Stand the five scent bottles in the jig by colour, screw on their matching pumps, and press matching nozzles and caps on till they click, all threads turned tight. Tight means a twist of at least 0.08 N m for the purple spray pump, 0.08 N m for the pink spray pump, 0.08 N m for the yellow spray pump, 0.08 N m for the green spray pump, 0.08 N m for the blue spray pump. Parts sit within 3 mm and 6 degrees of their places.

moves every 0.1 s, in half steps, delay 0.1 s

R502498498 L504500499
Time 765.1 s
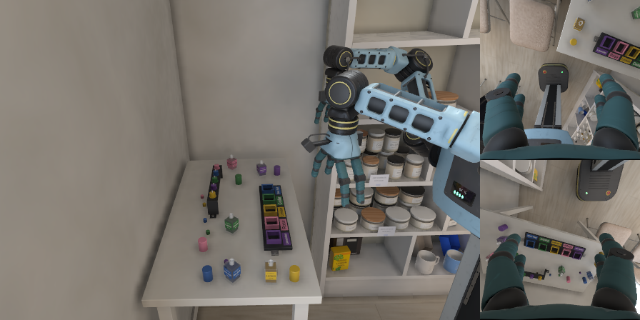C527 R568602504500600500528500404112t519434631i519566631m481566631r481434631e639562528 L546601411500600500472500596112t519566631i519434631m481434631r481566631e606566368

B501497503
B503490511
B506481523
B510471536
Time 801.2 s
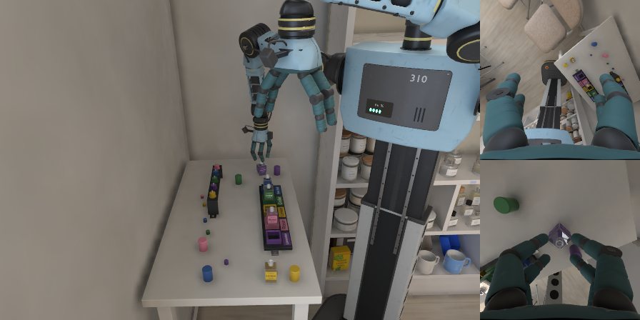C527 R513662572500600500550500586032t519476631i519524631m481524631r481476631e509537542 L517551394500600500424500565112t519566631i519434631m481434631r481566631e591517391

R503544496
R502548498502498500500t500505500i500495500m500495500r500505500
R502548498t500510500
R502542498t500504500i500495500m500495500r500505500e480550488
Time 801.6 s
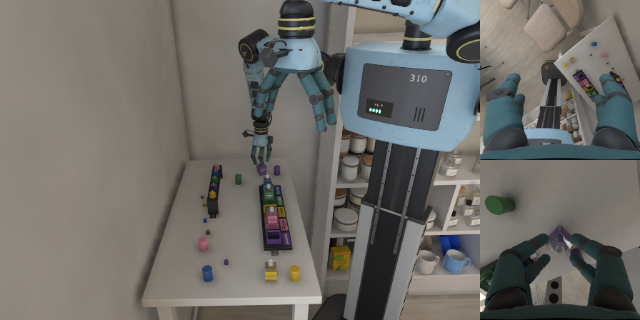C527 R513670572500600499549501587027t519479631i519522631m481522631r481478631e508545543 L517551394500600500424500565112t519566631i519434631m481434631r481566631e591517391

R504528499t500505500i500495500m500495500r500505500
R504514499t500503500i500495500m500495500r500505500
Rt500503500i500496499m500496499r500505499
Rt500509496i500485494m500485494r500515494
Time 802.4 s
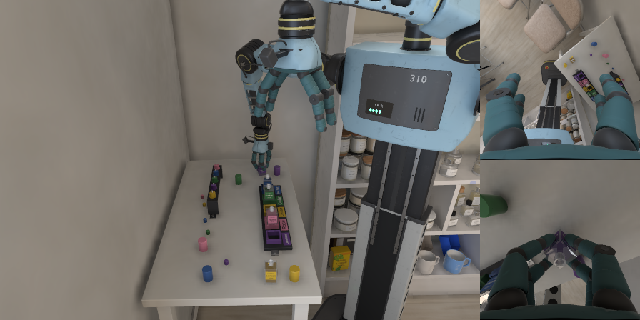C527 R513674572500600500549500587011t519487630i519514630m481514630r481486630e506549542 L517551394500600500424500565112t519566631i519434631m481434631r481566631e591517391

R494430477500502500500
R487412451500504500500i500477488
R475412422500506500500t499517492i500473485m500473485r500527485
R468420399498506502500t500519490i500470482m500470482r500530482
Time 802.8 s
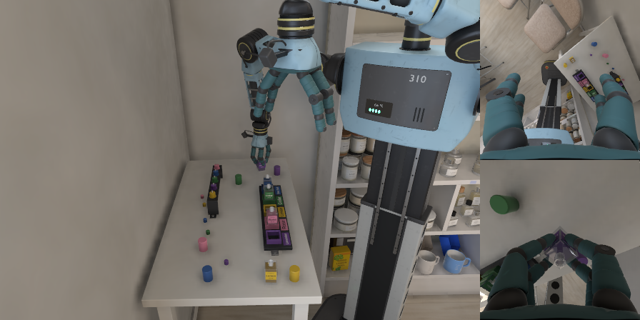C527 R512663568500600501550499586011t519487630i519514630m481514630r481486630e509534541 L517551394500600500424500565112t519566631i519434631m481434631r481566631e591517391

R463434379498508502500t500522488i500467479m500467479r500533479
R462446371498508500500
R465458366498510500500t499521489
R468468362498510500500
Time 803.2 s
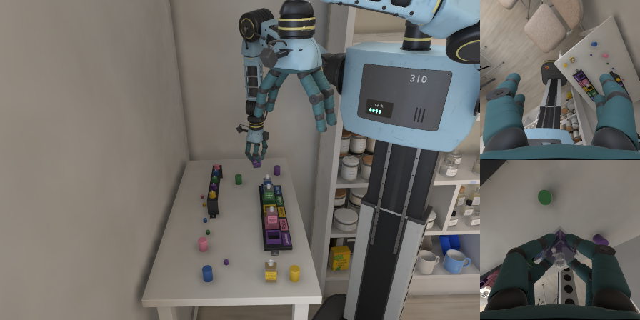C527 R506653551499600501554500584010t520488629i519514630m481514630r481486630e510523536 L517551394500600500424500565112t519566631i519434631m481434631r481566631e591517391

R473474359498510500500
R477478360498510500500e497486483
R481484358498510502500e496500497
R485488357498510502500e494516509
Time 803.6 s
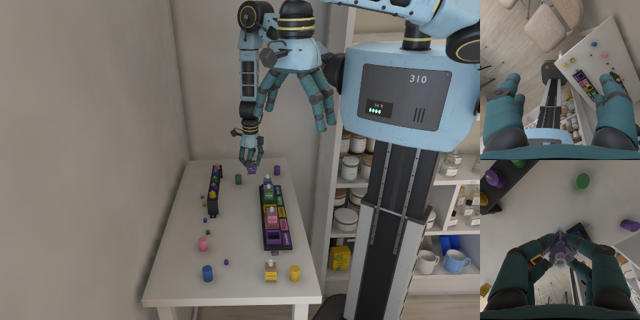C527 R500648528500600501559499581010t520487629i519514630m481514630r481486630e509517530 L517551394500600500424500565112t519566631i519434631m481434631r481566631e591517391

R488492355498510502500
R491494356498510500500
R500500356498510500500
R508504355498510500500
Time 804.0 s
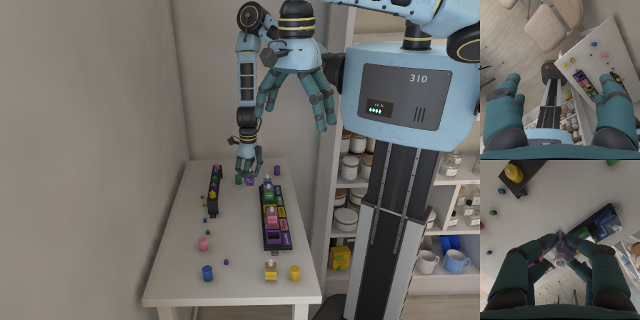C527 R498647504500600501563500578010t519487629i519514630m481514630r481486630e508522532 L517551394500600500424500565112t519566631i519434631m481434631r481566631e591517391

R520510357498510502500
R531516361498510502500
R548526370498510502500
R562536381500510502500
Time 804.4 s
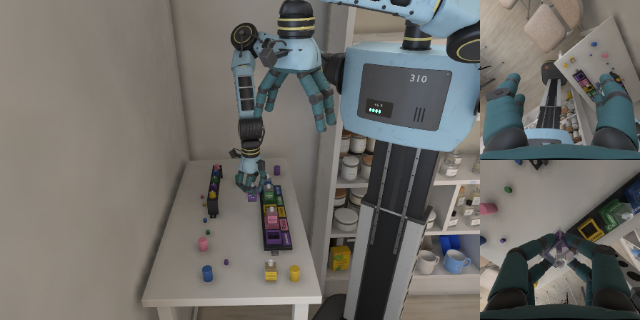C527 R501649478500600500568500573010t520487629i519514630m481514630r481486630e500547534 L517551394500600500424500565112t519566631i519434631m481434631r481566631e591517391

R574550406500508502500
R578560429500506502500
R564562459498504500500
R544554480
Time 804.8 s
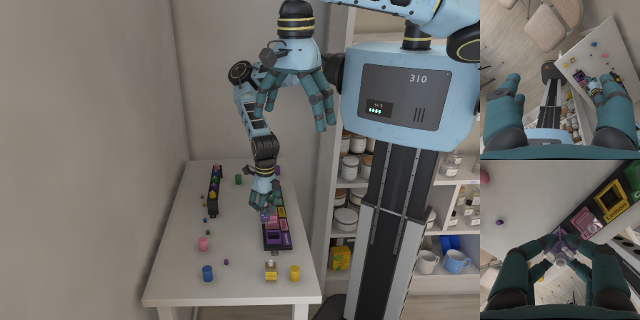C527 R512658462499600501571500570010t519487629i519514630m481514630r481486630e500574530 L517551394500600500424500565112t519566631i519434631m481434631r481566631e591516391

R523534494498502500500
hold
hold
hold
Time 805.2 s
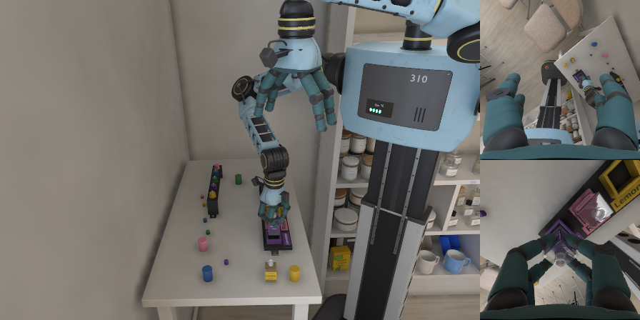C527 R516664461500600500572500569010t519487629i519514630m481514630r481486630e501578529 L517551394500600500424500565112t519566631i519434631m481434631r481566631e591517391

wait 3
R502498500
hold
hold
R500504498500498500500
R498510500500496498500
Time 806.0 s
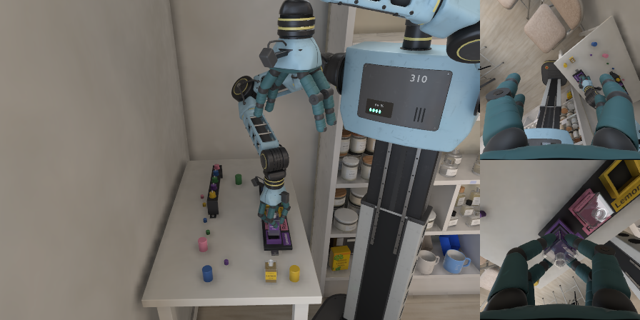C527 R516664461500600500572500569010t519487629i519514630m481514630r481486630e501578529 L517551394500600500424500565112t519566631i519434631m481434631r481566631e591517391

R498522500t498520490i501467479m501467479r501532480
R500532500i501467479m501467479r501532480
R502534500i501467479m501467479r501532480
R504528501t499516492i501474485m501474485r501526486
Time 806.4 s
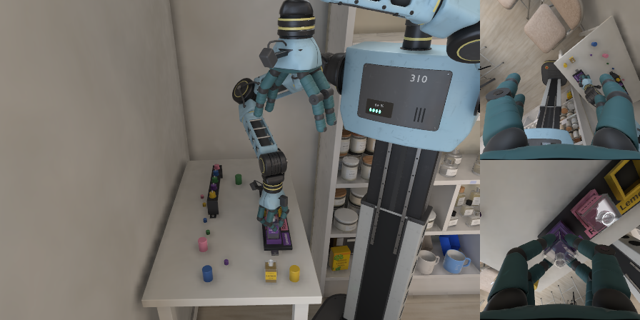C527 R515669461501600500571499571010t519487629i519514630m481514630r481486630e502581528 L517551394500600500424500565112t519566631i519434631m481434631r481566631e591517391

R502518500t500506498i500491496m500491496r500509496
Rt500499500i500501500m500501500r500499500
R502502500t500497500i500503500m500503500r500497500
Rt500496500i500504500m500504500r500496500
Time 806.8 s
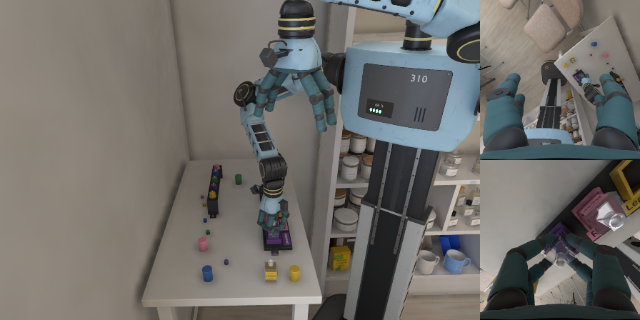C527 R515671461501600500571499571015t519485630i519517630m481516630r481484630e503582528 L517551394500600500424500565112t519566631i519434631m481434631r481566631e591517391

hold
Rt500498500r500497500
Rr500499500
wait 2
R502482500
R502462500
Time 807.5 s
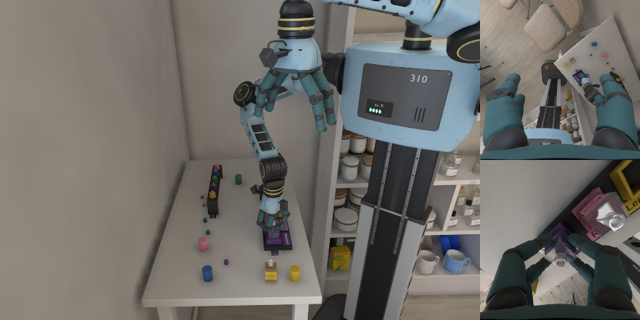C527 R515671461501600500571499571021t519482630i519519630m481519630r481481630e503582528 L517551394500600500424500565112t519566631i519434631m481434631r481566631e591517391

R502440498
R503428492t500497500i500503500m500503500r500497500
R499434461500502500500t500496501r500496501
R493448428500504500500t499495501i500503501m500504501r500496501
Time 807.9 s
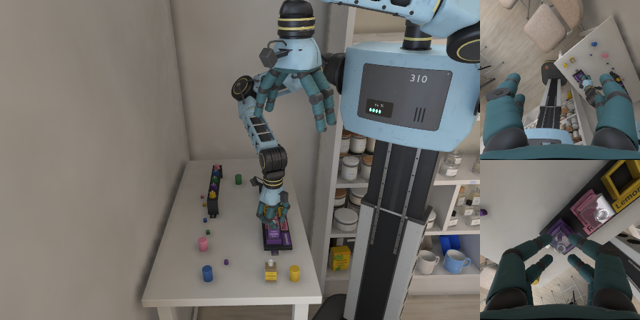C527 R515661459500600500571500570025t519480630i519521630m481521630r481479630e501577529 L517551394500600500424500565112t519566631i519434631m481434631r481566631e591517391

R488468396500506500500i500502501
R485480379500508500500r500498500
R484490373500510502500i500501500m500501500
R485496371500510502500r500499500
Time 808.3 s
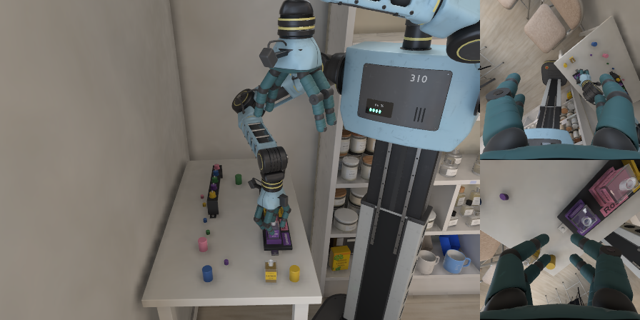C527 R513657444501600500573499568030t518477631i519523631m481524631r481477631e501587520 L517551394500600500424500565112t519566631i519434631m481434631r481566631e591517391

R487508382500508502500
R488520398500508502500
R493530428
R496532457
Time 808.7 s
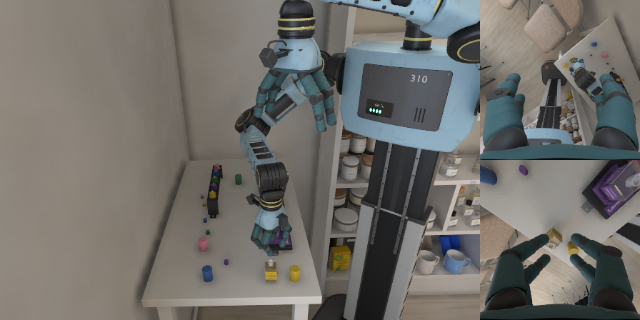C527 R510659423501600501577499564031t518477631i519524631m481524631r481476631e504600499 L517551393500600500424500565112t519566631i519434631m481434631r481566631e591516391

R500524480
hold
R502504500
hold
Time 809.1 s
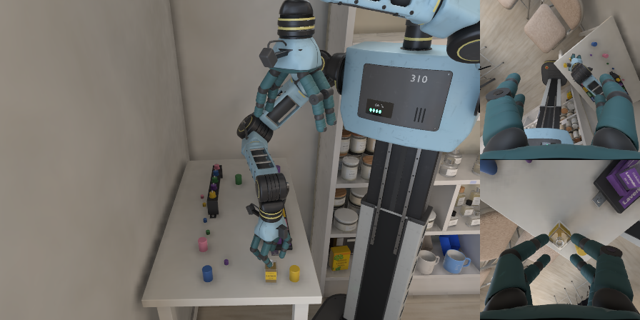C527 R509662420500600500577500564031t518477631i519524631m481524631r481476631e505601496 L517551394500600500424500565112t519566631i519434631m481434631r481566631e591516391

hold
hold
R502514500500498502500
R502530500500494502500
R502544500
